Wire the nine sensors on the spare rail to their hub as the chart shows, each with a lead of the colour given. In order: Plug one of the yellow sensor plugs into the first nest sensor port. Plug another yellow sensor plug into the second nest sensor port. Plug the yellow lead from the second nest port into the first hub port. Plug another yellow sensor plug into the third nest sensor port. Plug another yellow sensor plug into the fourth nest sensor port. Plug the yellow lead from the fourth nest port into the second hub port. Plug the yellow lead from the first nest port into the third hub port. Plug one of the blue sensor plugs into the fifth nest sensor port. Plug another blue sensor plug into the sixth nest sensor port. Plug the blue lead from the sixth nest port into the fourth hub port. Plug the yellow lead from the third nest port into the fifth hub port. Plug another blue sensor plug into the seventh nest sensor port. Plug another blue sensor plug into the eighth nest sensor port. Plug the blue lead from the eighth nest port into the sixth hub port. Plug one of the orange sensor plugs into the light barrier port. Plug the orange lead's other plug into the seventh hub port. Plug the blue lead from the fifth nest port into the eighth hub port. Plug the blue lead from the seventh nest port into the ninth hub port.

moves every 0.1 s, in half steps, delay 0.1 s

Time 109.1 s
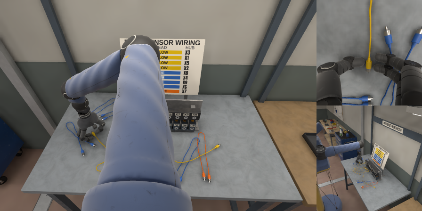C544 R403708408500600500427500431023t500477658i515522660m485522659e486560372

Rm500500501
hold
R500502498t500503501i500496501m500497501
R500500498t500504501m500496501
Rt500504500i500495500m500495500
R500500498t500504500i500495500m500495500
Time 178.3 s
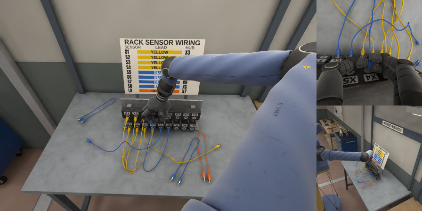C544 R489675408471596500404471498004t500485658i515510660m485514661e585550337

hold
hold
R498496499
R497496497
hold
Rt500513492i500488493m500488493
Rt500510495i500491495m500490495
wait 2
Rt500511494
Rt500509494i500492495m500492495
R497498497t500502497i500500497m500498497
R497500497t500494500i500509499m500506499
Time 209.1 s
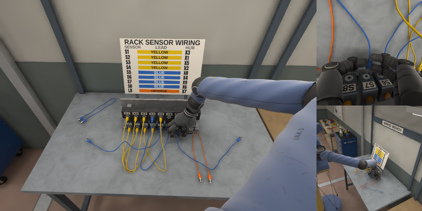C544 R524699402471596496405471494004t500485658i515510659m485513660e599563323

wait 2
R498498500504500501500
R499500504508500500500
R499500504
R498498507
R498498509502500501500
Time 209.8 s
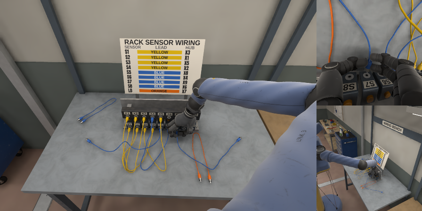C544 R524699403471596499405471493004t500485658i515510659m485513660e600563322

R498498509504502501500
R499496506506502499500e501500496
R501494506508502498500e503496495
R500492508508502500500
R500494510
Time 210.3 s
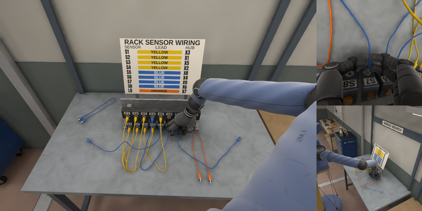C544 R524699405471596503405471493004t500485658i515510659m485513661e601563321

R501494512
R499494515
R499494515
R499494513
R499494513
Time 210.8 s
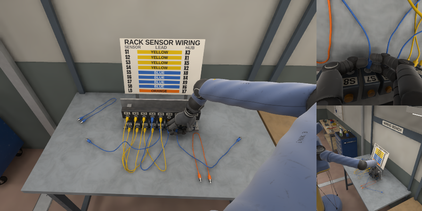C544 R524699407470595506405471492004t500485658i515510659m485513661e601563321

R498498499500500500500
R500496498
hold
hold
R498494500
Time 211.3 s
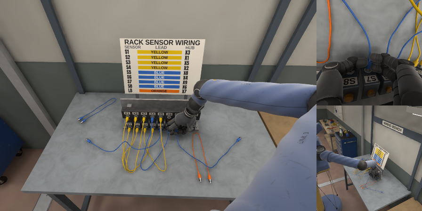C544 R524699407471595506405471492004t500485658i515510659m485513661e601564321

hold
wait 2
R500494498
hold
hold
Rm500486493
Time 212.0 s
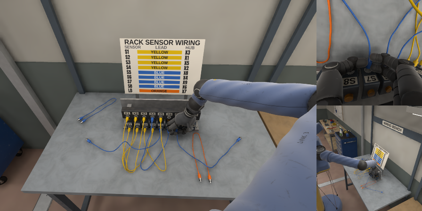C544 R524699407471595506405471492004t500485658i515510659m485513661e601563321

R498496499t500508495i500495497m500492495
Rt500498499i500505500m500502498
Rt500492500i500511501m500508499
Rt500491501i500512501m500509500
Rm500507500
R499496496i500503500m500503500
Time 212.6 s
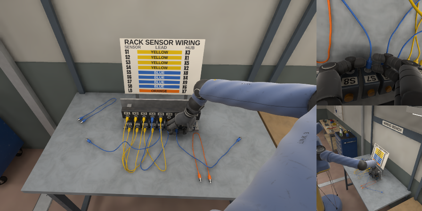C544 R524699407471595506405471492018t500479658i515519660m485519660e601563321

R499492496t500499500
R503478489498500499500
R506462476t500501500
R506450455496500493500
R497444437492500485500
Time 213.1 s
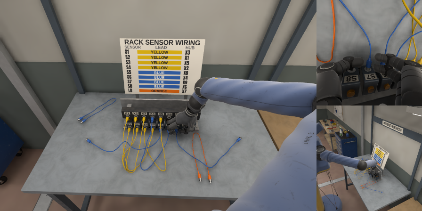C544 R525695405471596506404472493024t500476659i515522660m485522660e603562318

R480442427491494482500e497460503
R457446426489486480500e479456526
R422456441492472483500e457464552
R393468458495458489500e439474570
R377476470499452494500e428480577
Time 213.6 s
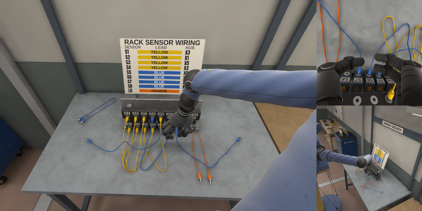C544 R517682387485599499402485484023t500477659i515522660m485522660e601552320

R375478475499450496500
R370478474500450498500
R372478474500450498500e409484576
R372478474500450498500e403480573
R371478478501452498500e398482570
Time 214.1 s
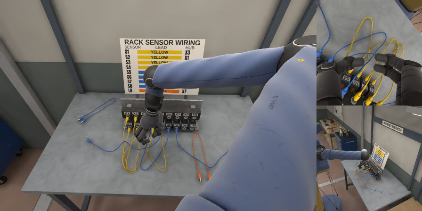C544 R485677380491599493419489442023t500477659i515522660m485522660e580546341

R371482486502450500500e391484568
R371484494502448500500e382484564
R371494503502446500500e373488560
R371498513502446500500
R375500528504446501500
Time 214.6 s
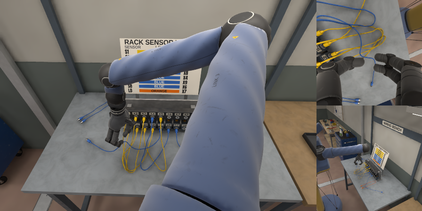C544 R451673378497600492455491411023t500477659i515522660m485522660e548541359

R379510538504446501500
R387516550504446501500e370502532
R390520562504446501500e372502525
R398524570505450503500e377510518
R405528577505452503500
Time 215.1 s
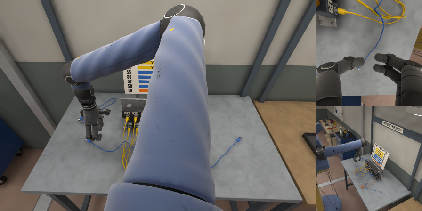C544 R420677390501600493504493400023t500477659i515522660m485522660e511540369

R411530581507452502500
R411532581507452502500
R411532581505452503500
R411530581505454503500
R416528578507456504500e388544486
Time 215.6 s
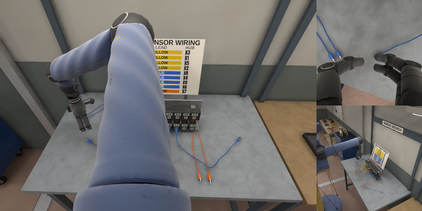C544 R394686411502600495548495412023t500477659i515522660m485522660e478546371

R426526569507460504500e410570485
R447518554507470502500e436572489
R467516533504480501500e453562491
R486504518
R497500505502498501500
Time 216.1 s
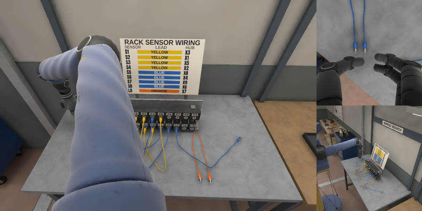C544 R377692428501600498573498432023t500477659i515522660m485522660e456560367

hold
hold
hold
hold
R501500496
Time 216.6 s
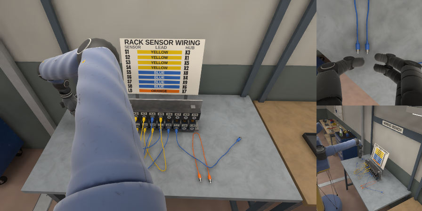C544 R376692429500600499574499433023t500477659i515522660m485522660e456560367

hold
hold
R501498498
hold
R500498498
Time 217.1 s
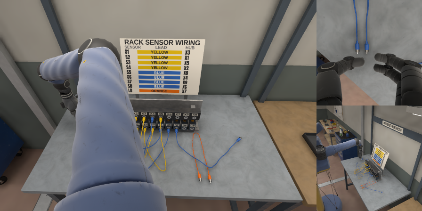C544 R377693428500600499574500433023t500477659i515522660m485522660e456561367

R504500499t500491500i500509500m500508500
R515506503500496500500t500485504i500517507m500517507
R524510506502494500500t500483512i500519516m500519516
R526510506502494500500t500483517m500513515
R526510506500496500500
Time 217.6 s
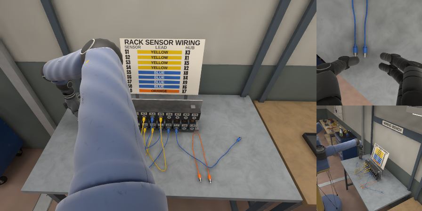C544 R380695430500600500576500435058t500460667i515540672m485541672e458561368

R525510508500496500500i500504504m500504504
R522514507502494500500
R517518504
R510522500500498500500
R504522499e493536498
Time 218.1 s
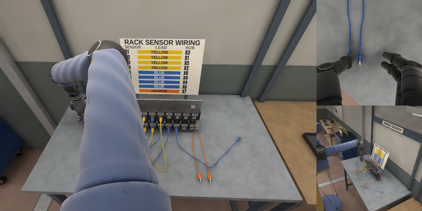C544 R386699432500600500578500438072t500452677i515546678m485546678e462563369

R500516498e491534498
R499508496
R500500498
hold
hold
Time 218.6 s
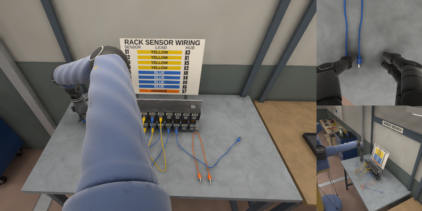C544 R386703432500600500579500438071t500452677i515546678m485546678e462567368

hold
hold
hold
hold
R500502498t500506491i500492487m500492487
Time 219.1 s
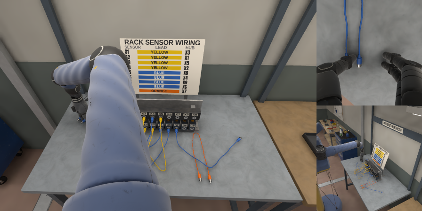C544 R386702432500600500579500438071t500452677i515546678m485546678e462567368

R500508498t500511486i500488482m500488482
R500514498t500511484i500489485m500489485
R500516498t500509489i500490493m500490493
R500514498i500490498m500490498
R499510496t500503498i500494499m500494499
